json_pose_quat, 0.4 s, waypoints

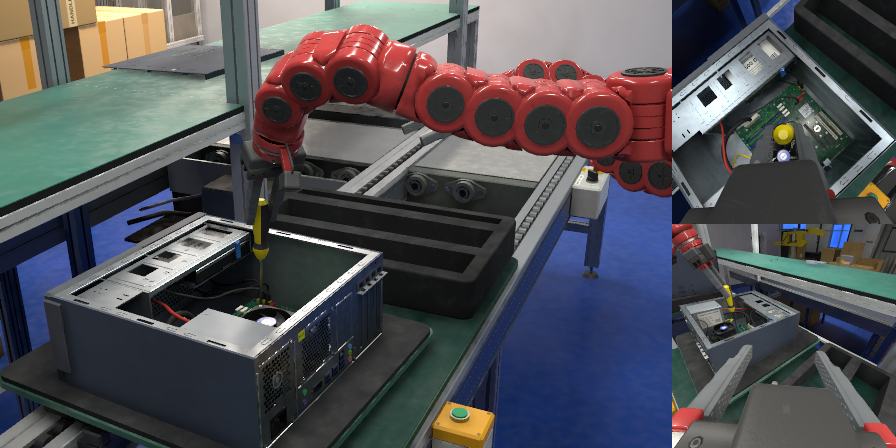R 703 -181 1127, 70 64 -32, 67 -74 -4, 80. L 813 192 1087, 38 -28 -88, -65 -76 -4, 23. Camera 238 1121 1518, 40 -83 -38, -90 -43 -1
{"right": {"position": [0.703, -0.181, 1.127], "rotation": [0.224, -0.762, -0.280, -0.539], "gripper": 0.080}, "left": {"position": [0.813, 0.192, 1.087], "rotation": [0.067, 0.910, -0.338, 0.233], "gripper": 0.023}}

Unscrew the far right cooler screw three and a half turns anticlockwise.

{"right": {"position": [0.702, -0.182, 1.127], "rotation": [0.223, -0.762, -0.280, -0.540]}, "left": {"position": [0.813, 0.192, 1.076], "rotation": [0.066, 0.914, -0.325, 0.234], "gripper": 0.000}}
